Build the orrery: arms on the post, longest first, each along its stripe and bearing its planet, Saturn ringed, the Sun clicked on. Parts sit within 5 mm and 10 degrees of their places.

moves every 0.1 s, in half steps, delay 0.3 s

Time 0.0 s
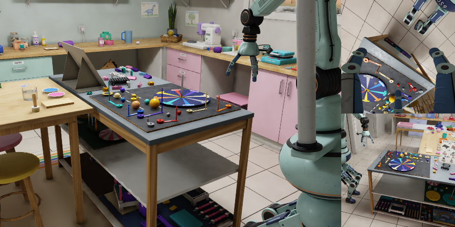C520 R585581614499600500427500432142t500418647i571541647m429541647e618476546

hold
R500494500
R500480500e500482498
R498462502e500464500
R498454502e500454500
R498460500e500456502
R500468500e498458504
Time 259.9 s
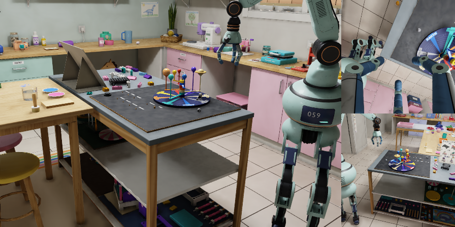C520 R573574655500600499448500586070t500457647i537521647m463522647e647471636

B534489462
B522493475
B509498490
B508498500
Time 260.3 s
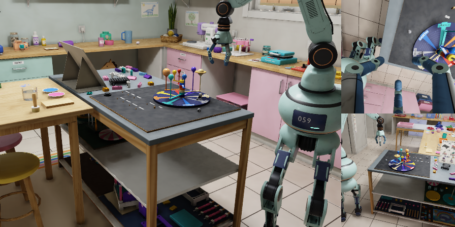C520 R562574655500600500464500593070t500457647i537521647m463522647e632471624

B518495502
B532491501
B545488500
B554486500
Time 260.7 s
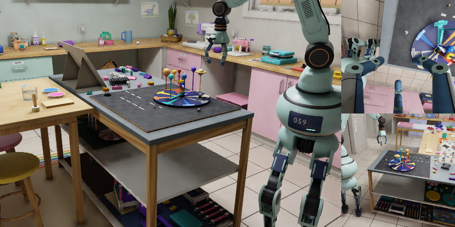C520 R560574656499600499468500595070t500457647i537521647m463522647e627471620

B558485500
B559484500
B558484500
R498500500 B553486500
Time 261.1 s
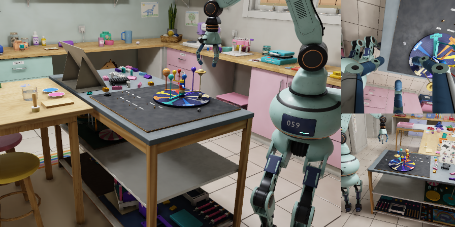C520 R545574643499600500468500595070t500457647i537521647m463522647e614471608

B545488500
B533491500
B520495500
hold
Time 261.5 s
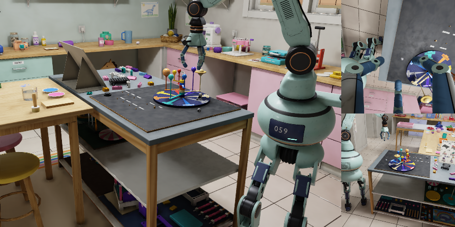C520 R526574626500600500468500595070t500457647i537521647m463522647e595471591

hold
hold
hold
hold
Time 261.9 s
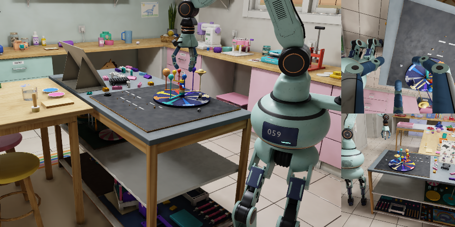C520 R518574619500600500468500595070t500457647i537521647m463522647e587471584

hold
hold
R502498502t500502500i499499500m501499500
R504490512504498498500t500512500i490494500m510494500
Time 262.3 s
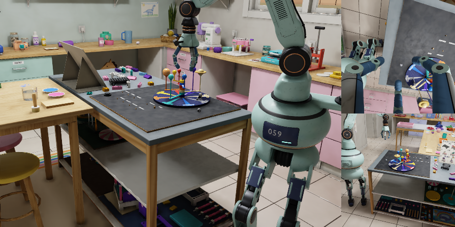C520 R519574620500600500468500595070t500457647i537521647m463522647e587471584

R507486526508496498500t500512500
R515500546514494496500t500513500i489494500m510494500
R522518567520490494500t500512500i489494500m510494500
R528538581526488493500t500506500i491495500m509495500
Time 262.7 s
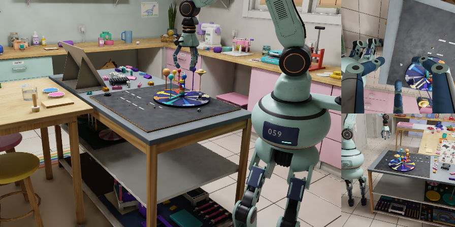C520 R519573621500600502467498594059t500464647i533519647m467519647e588471584

R530548587528488493500t500505500i495497500m505497500
R530558589528488491500t500502499m501499499
R528560589528488491500t500506498i496498498m504498498
R530564587528488491500t500501500i499499500m502499500
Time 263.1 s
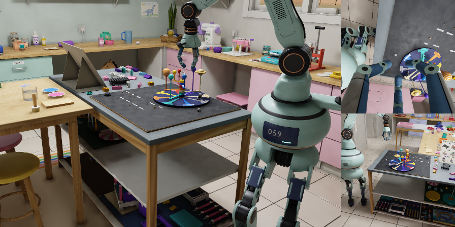C520 R525578637504598517460486591033t500476647i521512647m479513647e585472588

R530566587526488491500
R528566585524490491500m500500501
R526568583524490491500
R526570581524490491500
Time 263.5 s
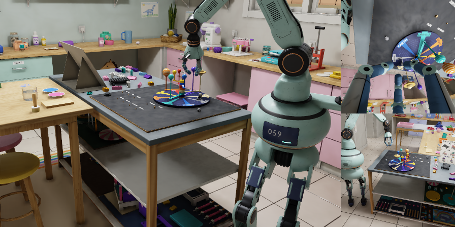C520 R530589654508594534452473584026t500480646i519511646m481511646e580476593

R526572577524492491500
R524570573522492491500
R518564564516494492500
R513552548510496496500
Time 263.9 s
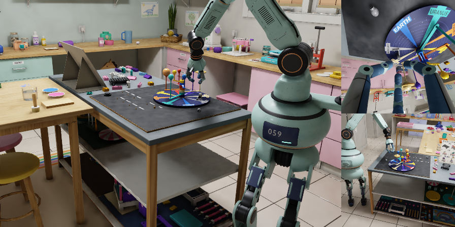C520 R537603673511586551444464574028t500478647i519511647m481511647e571484603

R511540534
R508524520
R504514510
R500506504
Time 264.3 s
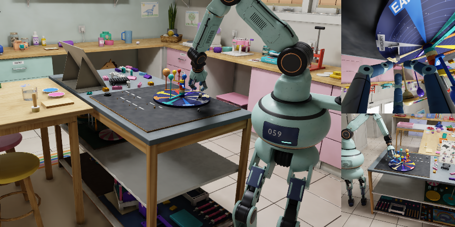C520 R541617687514578561439459567028t500478647i519511647m481511647e563495614

hold
hold
hold
hold
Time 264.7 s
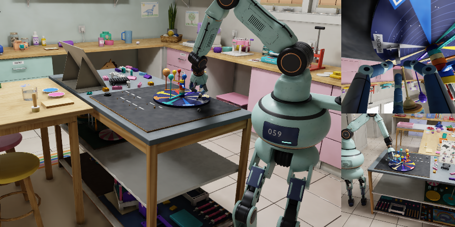C520 R542620690514578561439458567028t500478647i519511647m481511647e562498617

R504506508502494500500
R508510514502490502500
R512514518502486504500
R512516520504484504500
R508520520
R504520518502496500500
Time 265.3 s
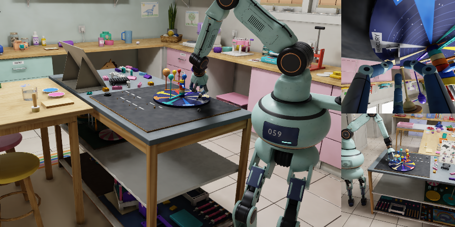C520 R543621691511577562436457564028t500478647i519511647m481511647e563498618

R502518516
R502516512
R500510510
hold
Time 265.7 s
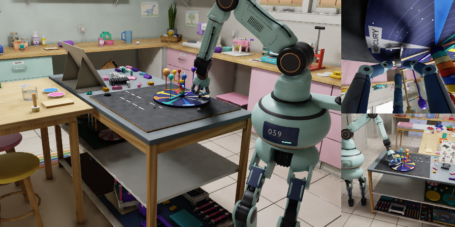C520 R544626696505576565432455558028t500478647i519511647m481511647e563501623

R500502502
hold
hold
hold
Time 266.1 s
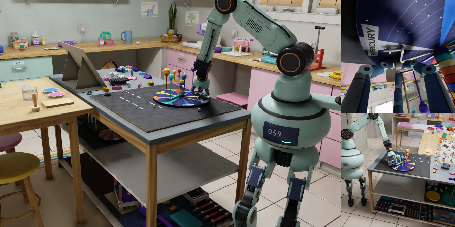C520 R544628698505576565432455558028t500478647i519511647m481511647e562503624

hold
Rt500505500i495498500m504497500
hold
Rt500506500i495498500m504497500
Rt500505500i495497500m505498500
Rt500503499i497498499m503498499
Rt500505497i493495496m507496496
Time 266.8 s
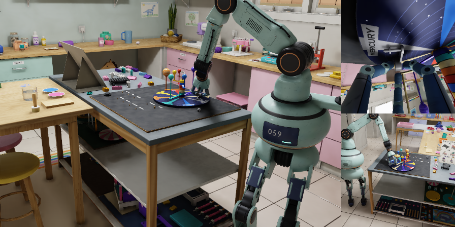C520 R544628698505576565432455558022t500482647i517510647m483509647e562503624

Rt500508496i490493494m509495495
hold
Rm505497498
Rt500506497i494493496m502499499
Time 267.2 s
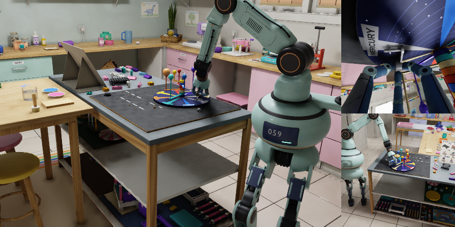C520 R544628698505576565432455558014t500485647i513508647m488507646e562503624

Rt500505498i496494497m499500500
hold
Ri496493497m500499500
R502498498m501499500
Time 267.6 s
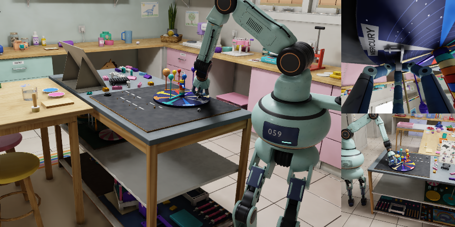C520 R544628698505576565432455558009t500486646i512509646m492505644e562503624

R504496492
R508492484500502500500
R515490478500504500500
R521490470500512500500
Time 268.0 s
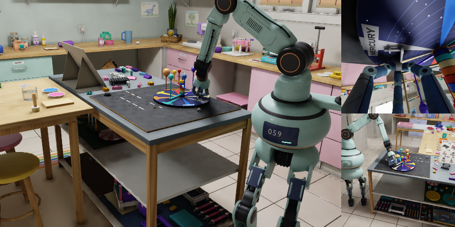C520 R544628698505576565432455558010t500486646i512509646m491505644e562503624

R523490465500522500500t500507497i495492496m503499499
R525492459500528500500i494491495m504498498
R527494459500530500500t500508496i493491495
R529496459500530500500
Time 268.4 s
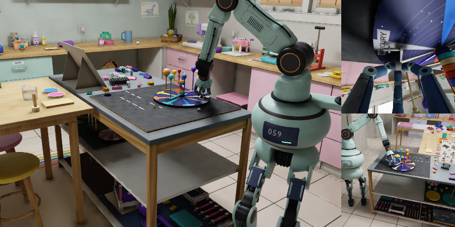C520 R547626693507576565435455561010t500486646i512508646m491505644e563500621

R527498461500530500500m501499499
R527500461498530498500
R527502461498528498500
R527502463500528500500
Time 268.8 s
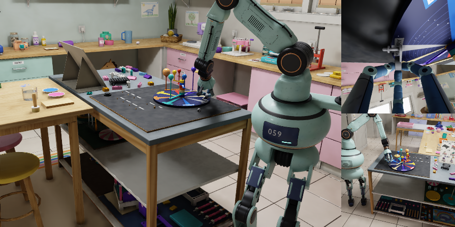C520 R555624683522576561452454575009t500486646i513507646m493504643e561498615

R529504463500530500500
R529508463500530500500
R527510463500530500500
R525514465500528500500
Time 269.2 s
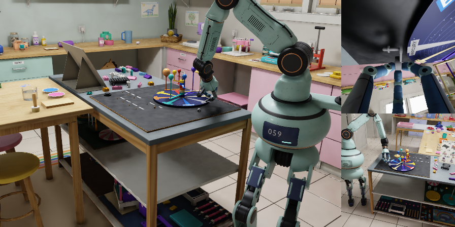C520 R560625675533576555466455583009t500486646i513507646m493504643e560498613

R523520471500524500500i493490495
R516522480500516500500m500499500
R508518488500510500500
R504514494
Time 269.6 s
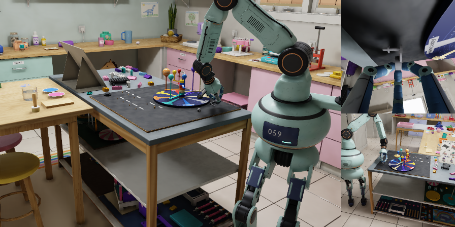C520 R566627667545576547485455588009t500486646i513507646m493504643e558499611

R502510498498502500500
R502506498
R500502500m500501500
hold
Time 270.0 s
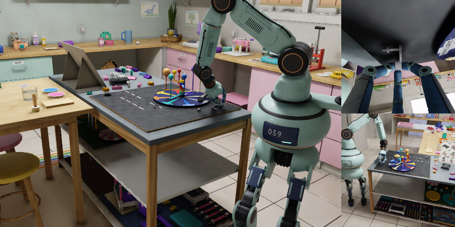C520 R569631664549576543493454589009t500486646i513507646m492504643e556502612

hold
hold
hold
Rt500504498i496495498
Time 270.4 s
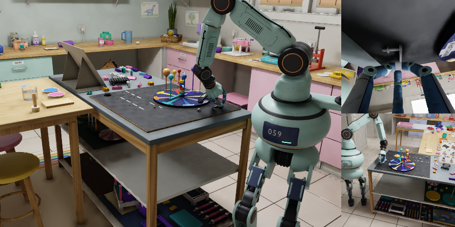C520 R569632664549576542493455589010t500486646i513507646m492505644e556503613

Rt500499500i499500500
Rt500498500i502501500m498501500
R500502500t500496500i504501500m496502500
Rt500492500i508503500m491505501
Rt500492500i508504500m491505502
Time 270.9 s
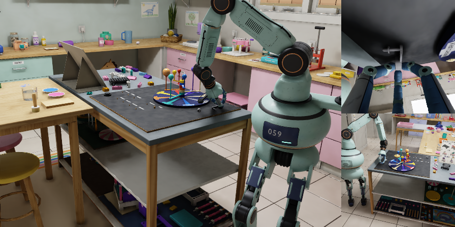C520 R569632664549577542493455589011t500485646i513508646m492505644e556503613

Rt500495500i505503500m492505502
Ri501501500m495503502
hold
Rm498501501
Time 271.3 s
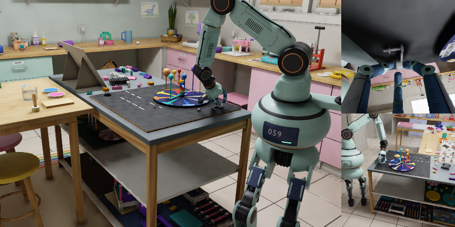C520 R569632664549577542493455589025t500478646i519511646m485508644e556503613

hold
hold
R492486492t500492500i507504500m492505500
R484472484
R484468484490494508500m494504500
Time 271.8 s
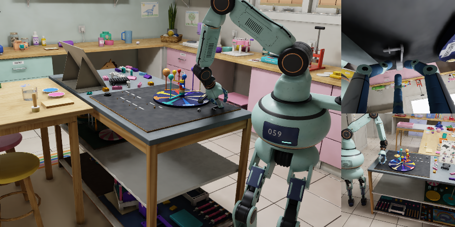C520 R569632664549577542493455589031t500476646i521512646m480511646e556503613

R492472490478486515500
R506482498467478525500
R518494504461474531500
R520500506463474531500
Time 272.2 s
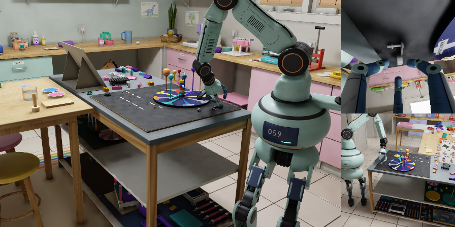C520 R566627661544580540492459591047t500469646i527515646m473516646e558498609

R514500506471478527500
R510500504479482524500
R512502502484484520500
R512502504484484518500
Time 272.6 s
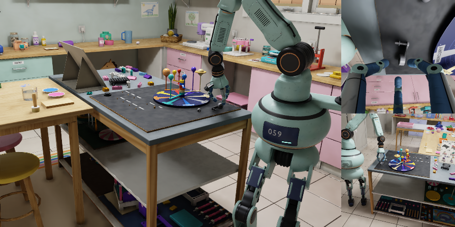C520 R568626661517596521480482596047t500468646i527516646m473516647e574486616

R510502504484484520500
R510502504483482522500
R510500504483480524500
R510500506483480528500
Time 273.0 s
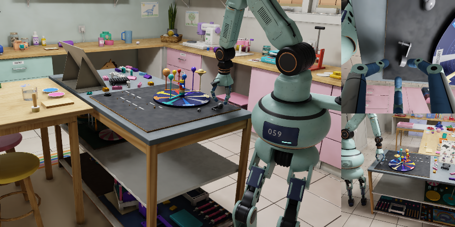C520 R570626662503599512472489595047t500468646i527516646m473516647e580485620

R512502506483478530500
R512502506483478530500
R510502506485480530500
R508502504489486524500
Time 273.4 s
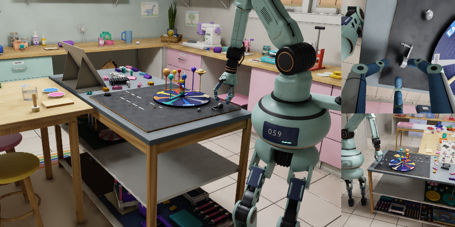C520 R572626663483599499460494592047t500468646i527516646m473516647e588485628

R506502502494492514500
R504500500498496506500
R502500500
hold
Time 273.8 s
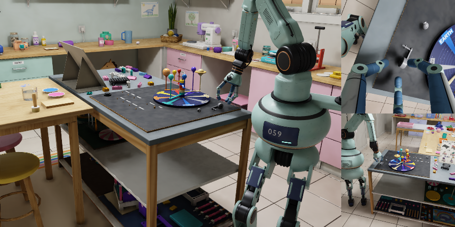C520 R574627664466593487450494587047t500468646i527516646m473516647e596488638

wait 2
R496508498
R490516496500502500500
R486522496500504502500
R486524496500504502500
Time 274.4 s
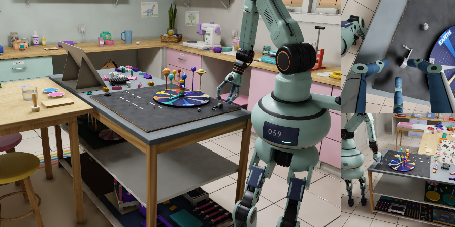C520 R574627664465593486449494586047t500468646i527516646m473516647e598488639

R490522496
R492518496
R494512498
R496508500
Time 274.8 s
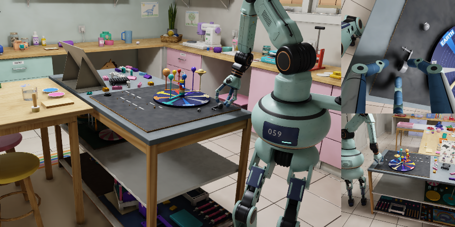C520 R572631663464592487451493587047t500468646i527516646m473516647e595491641

hold
hold
hold
hold
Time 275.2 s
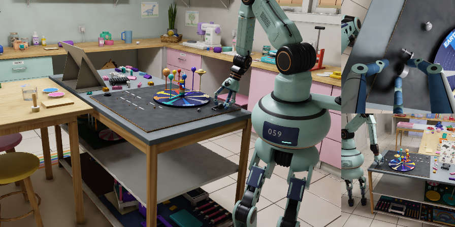C520 R570634662464592487451493587047t500468646i527516646m473516647e593494643

hold
Rt500504500i496498500m504497500
R500500500498498498500
Rt500504500i496498500
Rt500504500i496498500m504498500
Rt500504500i496498500
Rt500502499i497498499m504498499
